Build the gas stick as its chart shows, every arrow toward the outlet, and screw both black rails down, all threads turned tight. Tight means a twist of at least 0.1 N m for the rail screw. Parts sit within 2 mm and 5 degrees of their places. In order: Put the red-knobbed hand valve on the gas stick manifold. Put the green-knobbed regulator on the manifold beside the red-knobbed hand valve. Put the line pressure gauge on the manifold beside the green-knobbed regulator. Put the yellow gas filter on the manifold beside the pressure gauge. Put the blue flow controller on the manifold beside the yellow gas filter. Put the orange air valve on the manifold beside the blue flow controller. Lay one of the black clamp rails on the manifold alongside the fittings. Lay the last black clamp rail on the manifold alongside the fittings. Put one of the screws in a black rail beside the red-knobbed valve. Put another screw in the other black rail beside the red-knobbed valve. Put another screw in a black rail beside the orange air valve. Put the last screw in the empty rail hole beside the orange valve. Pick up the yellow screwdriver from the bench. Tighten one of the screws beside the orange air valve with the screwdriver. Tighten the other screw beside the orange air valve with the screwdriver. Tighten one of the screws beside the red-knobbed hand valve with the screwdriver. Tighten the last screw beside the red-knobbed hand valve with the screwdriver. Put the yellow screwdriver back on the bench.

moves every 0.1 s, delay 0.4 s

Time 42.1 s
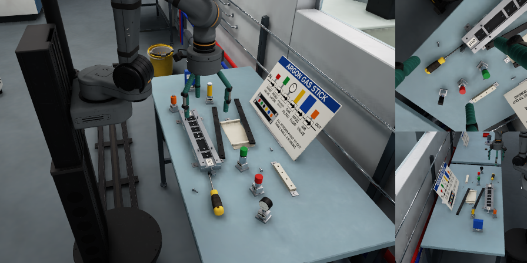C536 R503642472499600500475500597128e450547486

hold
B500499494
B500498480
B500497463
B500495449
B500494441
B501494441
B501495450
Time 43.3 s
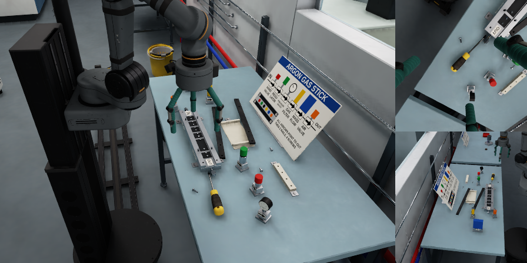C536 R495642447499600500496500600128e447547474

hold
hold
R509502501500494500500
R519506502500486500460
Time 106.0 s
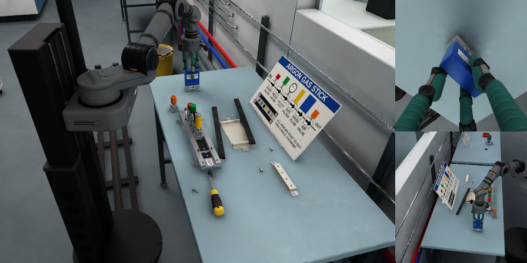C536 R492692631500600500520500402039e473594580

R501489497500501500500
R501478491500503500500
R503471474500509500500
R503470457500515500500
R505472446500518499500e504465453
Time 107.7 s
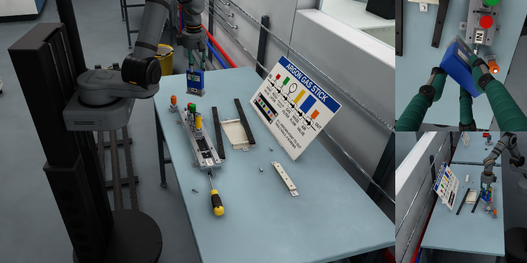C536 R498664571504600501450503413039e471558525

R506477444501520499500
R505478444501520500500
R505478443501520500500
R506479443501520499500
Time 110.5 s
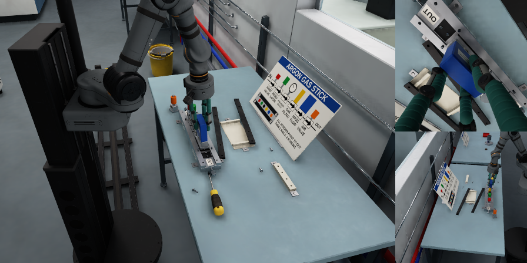C536 R503682506506600501403506476038e474556490

R503500502498500505500
R502501501499500503500
R501502500
R500502499
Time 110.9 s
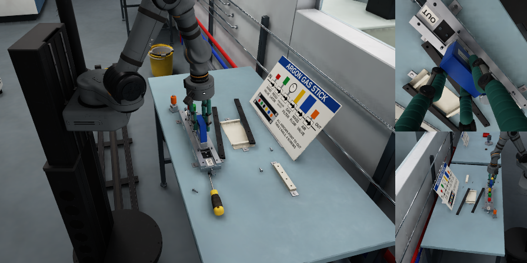C536 R503683506505600501403505476038e475557490

hold
hold
R500499500
R500500500
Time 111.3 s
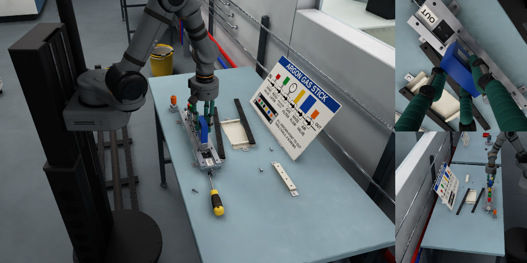C536 R504684506499600500403499476038e479559492

R500501500
R500498500
hold
hold
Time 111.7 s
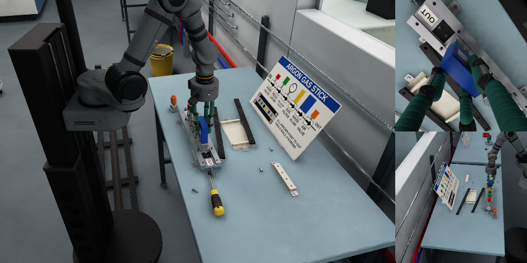C536 R504685506500600499403499476038e479559492

hold
hold
hold
R500500500500500500511
hold
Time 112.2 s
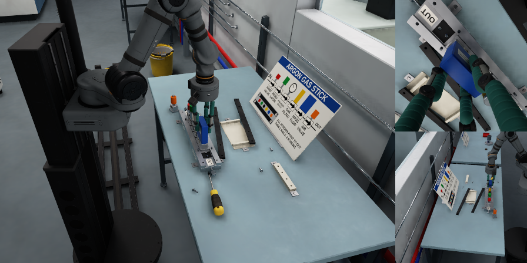C536 R504685506500600500403499476038e479559492

hold
hold
hold
R499500500
hold
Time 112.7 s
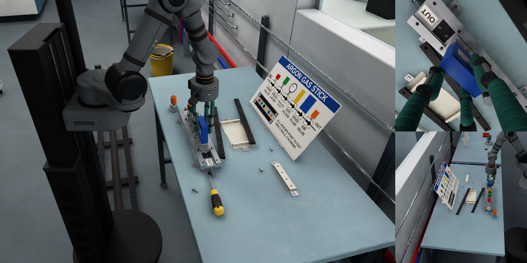C536 R504685506500600500403500476048e479559492

hold
R500489500
R499476502
R494465511500501500500
R489462522500502500500
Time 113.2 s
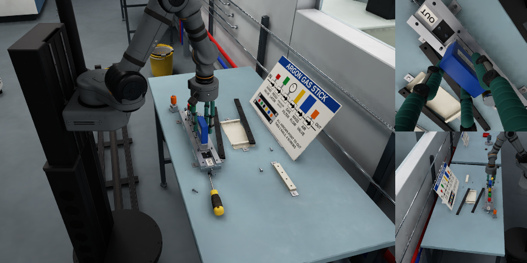C536 R504685506500600500403499476050e479559492

R483475537500503500500
R477493548500504501500
R475506553500505501500
R476511554500505501500
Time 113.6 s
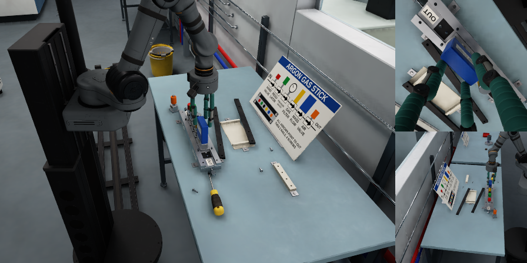C536 R503676508500600500403500476050e473554490

R475513553501505501500
R475514554501505500500
R475513553501505500500
R475513553501504500500
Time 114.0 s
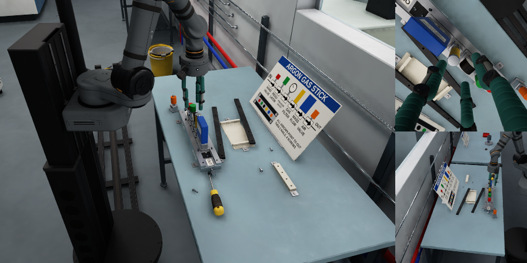C536 R495670527500600499402500482050e467552498

R475513552501504501500
R476513551501505501500
R479514545501504500500
R483514537502503500500
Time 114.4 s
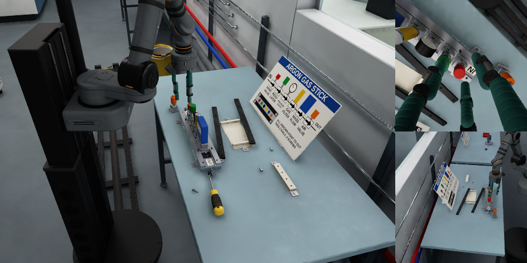C536 R484676550500600499401500490050e468556518

R489513524502502500500
R495512512
R498507505
R500502502
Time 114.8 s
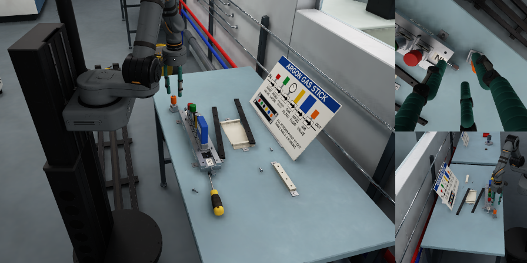C536 R474682572500600498400500496050e465562537

hold
hold
R501508499
R501516499e502512504
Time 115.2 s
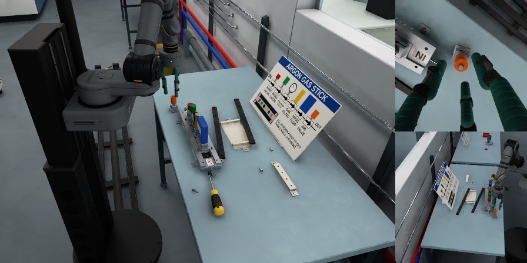C536 R471687579500600500400500498050e464566544

R501521500
R501521500
R500518501
R500512501
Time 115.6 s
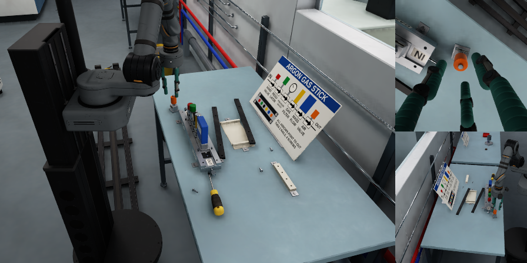C536 R471689579500600500400500498050e464567544

R500506500
hold
hold
R500500500500500500460
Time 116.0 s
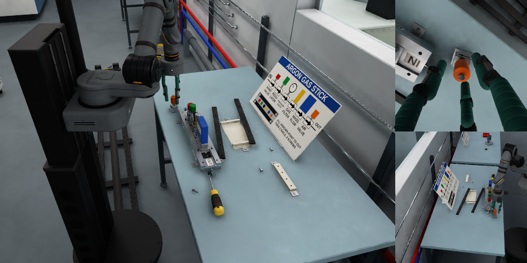C536 R471697579500600500400500498050e465573548

R500500500500500501460
R500500500500500500460
R500500500500500500460
R499500500500500500465
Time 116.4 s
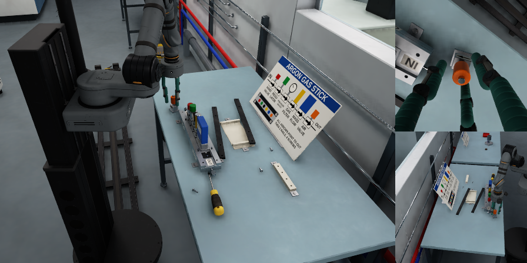C536 R471699579500600500400500498050e465574549

hold
hold
hold
hold
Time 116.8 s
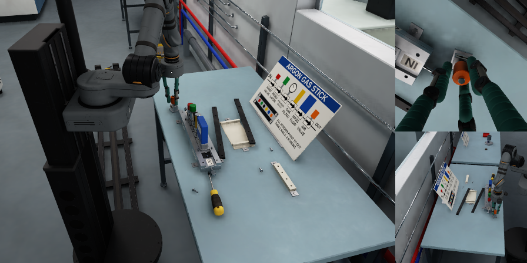C536 R471699579500600500400500498027e465574549

hold
R500489500
R500476499
R501462498
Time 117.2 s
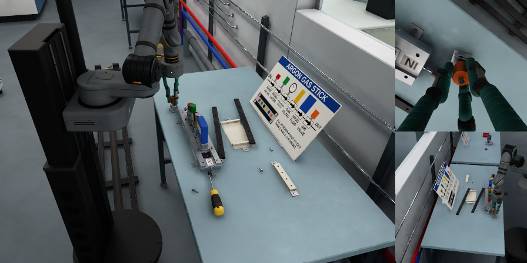C536 R471699579500600500400500498026e465574549

R502453493
R508456478500502500500
R515465462500504499500
R519471453500505499500
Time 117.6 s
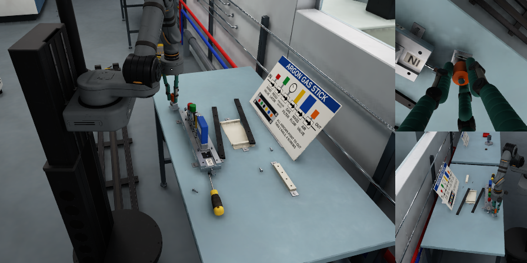C536 R471694579500600500400500498026e465570546

R520474450499505499500
R519476451499505499500
R519477451500505499500
R520477450500505499500
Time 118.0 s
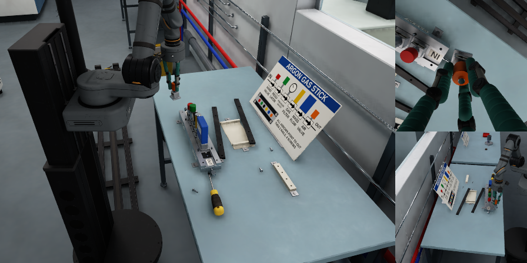C536 R475676570501600501400501501026e464558530

R520476450500505499500
R520476450499504499500
R520476450499504499500
R520476451500505499500
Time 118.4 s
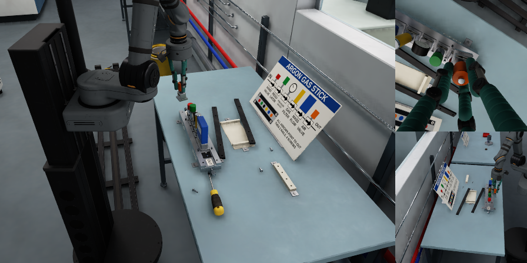C536 R483665549502600502400502508026e462551507

R520476450500505498500
R520476450500505498500
R520475451500505499500
R521476451499505499500
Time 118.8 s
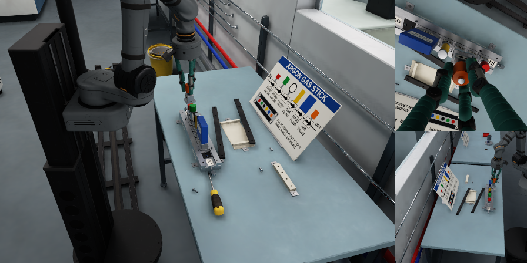C536 R491655527503600502401503515026e456548487

R520482453499505498500
R515508465
R509536480499502499500
R505552493
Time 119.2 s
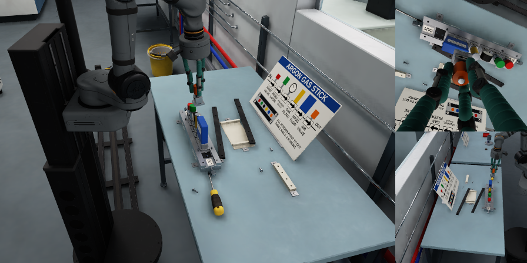C536 R500644505505600503403504522026e448547475

R503556499
R501557500
R500555500
R500549501
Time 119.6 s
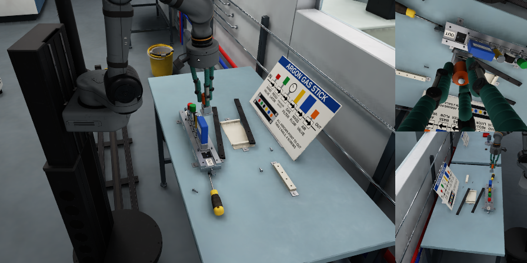C536 R506647489506600503404505527026e450548472

R500541501
R500529501
R500519501e514512503
R499509501
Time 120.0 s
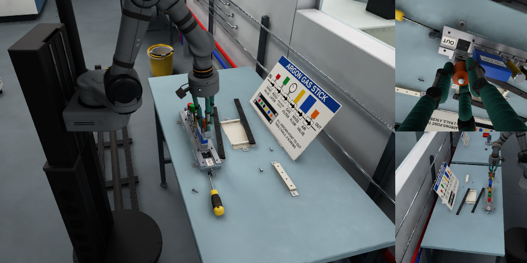C536 R506672489506600502404506528026e466552477

R499502500
R500499500
hold
hold
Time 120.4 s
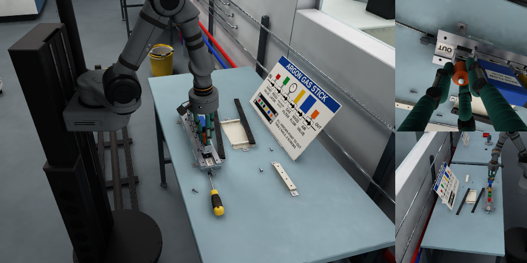C536 R506686489506600502404506528026e478558480

R500501501
R500504501501499500500
R500505502
R499505501
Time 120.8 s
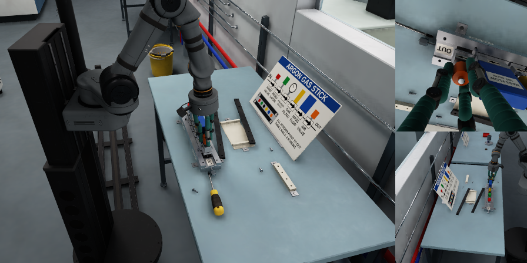C536 R506687489507600502404506528026e478559480

R499504501
R499503501
R498502500500500501500
R498500499
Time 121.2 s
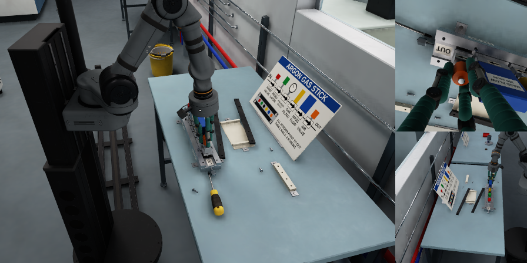C536 R506689490506600503404505527026e479560480

R500500499500500502500
R502500500499500504500
R503501501499500504500
R502502501499500503500
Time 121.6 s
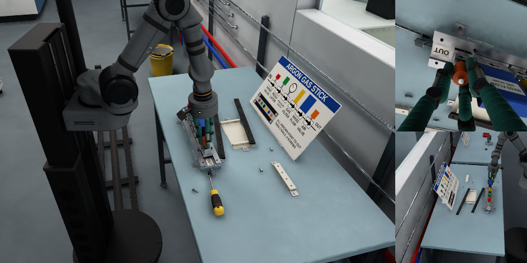C536 R506691490506600503404505527026e480561481

R501503501
R501504500
hold
hold
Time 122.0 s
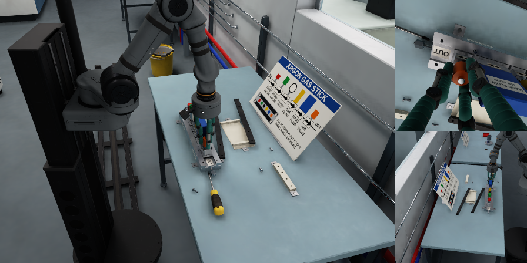C536 R506691490501600502404500527026e483562481

R500500500
R500502500
R500503500
R500499500
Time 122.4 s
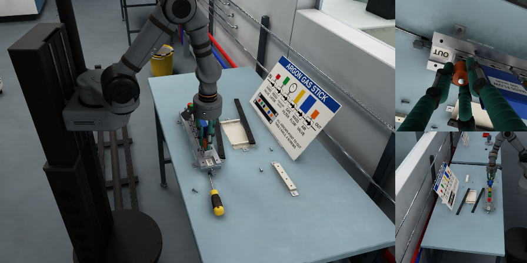C536 R506692490500600502404499527026e485564482

hold
hold
hold
hold
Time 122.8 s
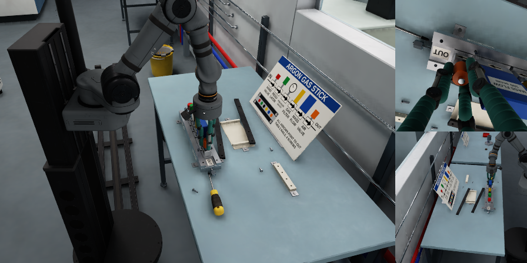C536 R506693490500600501404499527026e485564482

hold
R500500500500500500512
hold
hold
hold
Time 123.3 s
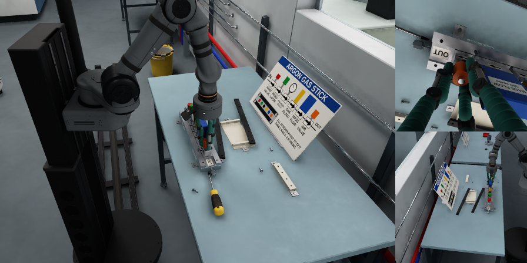C536 R506692490500600502404499527026e485564482

R500500500
hold
hold
hold
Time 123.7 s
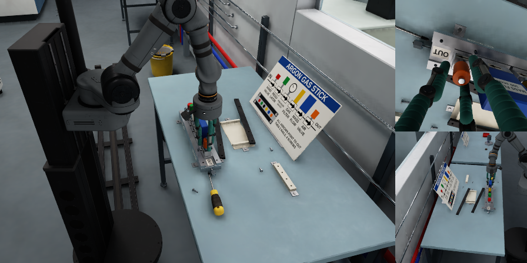C536 R507692490500600502404499527038e485564482

R500489500
R500476500
R499461500
R499450500500501501500
R500443503500503501500
R500445509500508501510
R502463524499522501500
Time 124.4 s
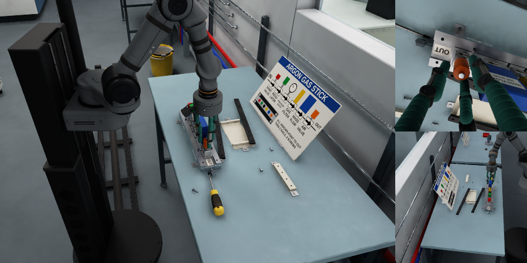C536 R507687490500600502404499527038e481560481

R504484540499536501500
R506506550500544502500
R506521552500546501500
R506527551500547501500
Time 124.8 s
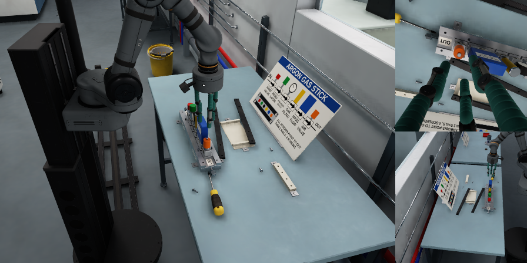C536 R507664492500600502405499533039e464550477

R505527551501547500500
R506528551501547500500
R506528551500547500500
R506528551500547500500e519521542
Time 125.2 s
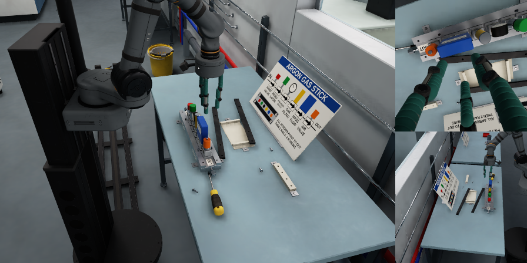C536 R509664511499600501442499581048e470551489

R505527551501546499500e516523542
R505527550501546499500
R506528551501547500500
R506528552501547500500
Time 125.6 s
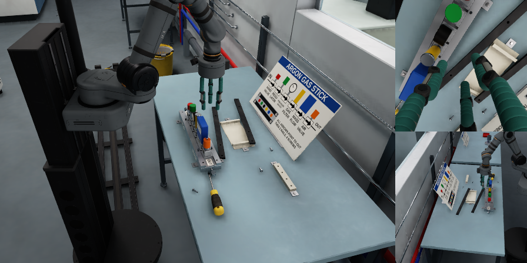C536 R512676533499600500510500600048e482557509

R506528550501545499500
R505526543501540499500
R504523536501533499500
R503519524501523499500
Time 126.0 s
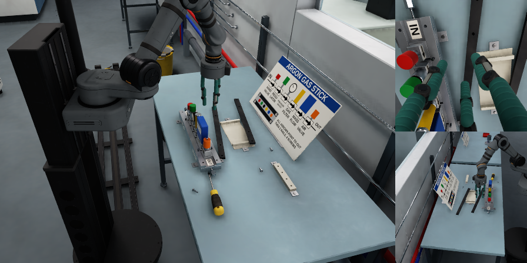C536 R514689555499600500572501569048e489568529

R502515513501513499500
R501508506
R500502502500501499500
R500500500
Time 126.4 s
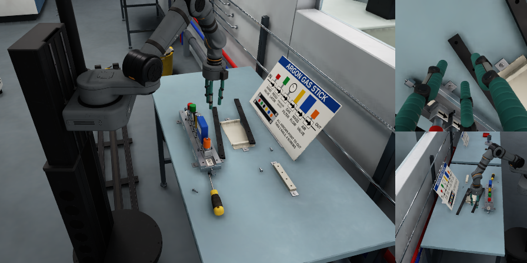C536 R516700574499600499599501515048e493580545

hold
hold
R501505499501500501500
R501510499
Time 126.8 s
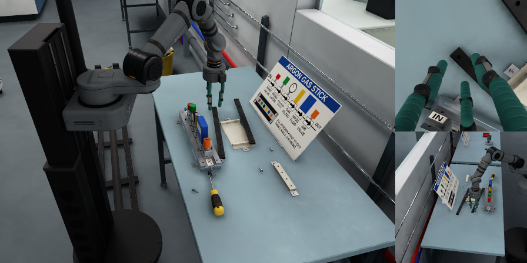C536 R517704578500600500600500503048e494583549

R502510499
R501507500
R500507501
R500508500
